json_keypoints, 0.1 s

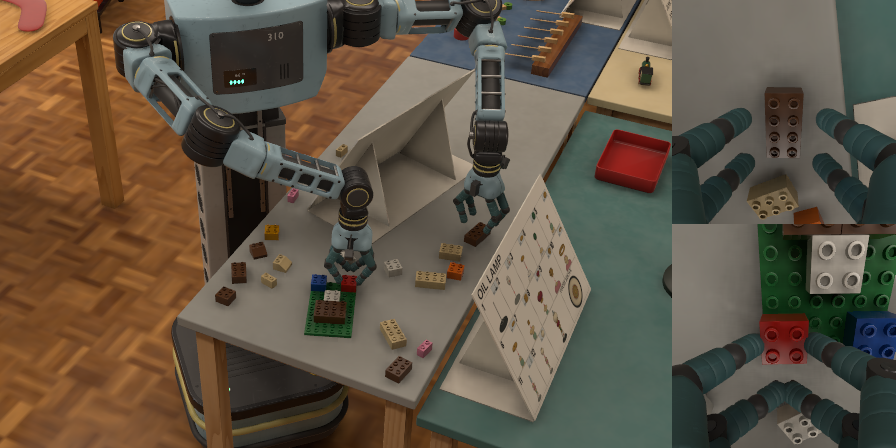R 399 114 33, 0 -2 -100, -40 -92 2, 25, tips 19 -20 130, 19 21 131, -19 5 126, -19 -5 126. L 333 445 52, 0 0 -100, 84 54 0, 43, tips 19 29 131, 19 -30 131, -19 -30 131, -19 30 131. Base. Camera 1936 -448 1429, -75 26 -61, 32 95 1
{"right": {"points": [398.8, 117.1, 152.8, 408.0, 134.7, 32.3, 390.2, 93.7, 33.3], "thumb": [18.5, -20.1, 129.8], "index": [18.6, 20.8, 130.9], "middle": [-18.6, 5.3, 126.0], "ring": [-18.6, -4.9, 125.8]}, "left": {"points": [333.6, 444.9, 171.6, 360.1, 461.9, 51.6, 306.8, 428.0, 51.6], "thumb": [18.9, 29.4, 130.9], "index": [18.6, -29.9, 131.2], "middle": [-18.6, -29.8, 130.6], "ring": [-18.6, 29.8, 131.2]}, "base": [0.0, 0.0, 0.000]}

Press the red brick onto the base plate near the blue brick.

{"right": {"points": [399.5, 117.2, 147.1, 405.6, 128.1, 26.8, 393.6, 100.4, 27.5], "thumb": [18.5, 5.3, 119.3], "index": [18.6, -17.3, 109.8], "middle": [-18.6, -13.9, 112.8], "ring": [-18.6, 14.3, 114.1]}, "left": {"points": [333.7, 444.8, 171.6, 360.1, 461.8, 51.6, 307.1, 428.0, 51.6], "thumb": [18.9, 29.6, 130.9], "middle": [-18.6, -30.0, 130.6], "ring": [-18.6, 30.1, 131.3]}}
